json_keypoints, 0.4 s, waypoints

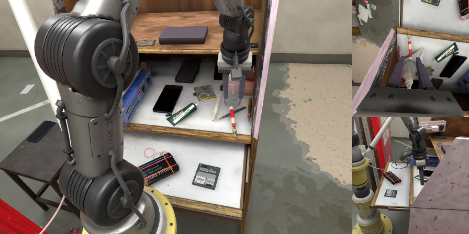R 405 193 165, 12 14 -98, -73 68 1, 30. Camera 27 -240 598, 30 69 -66, 86 -49 -12
{"arm": {"points": [390.5, 176.9, 283.2, 423.3, 176.5, 165.1, 386.7, 210.5, 165.4]}}

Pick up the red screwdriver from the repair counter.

{"arm": {"points": [425.5, 216.5, 214.0, 461.5, 224.8, 97.2, 420.1, 252.8, 97.1]}}
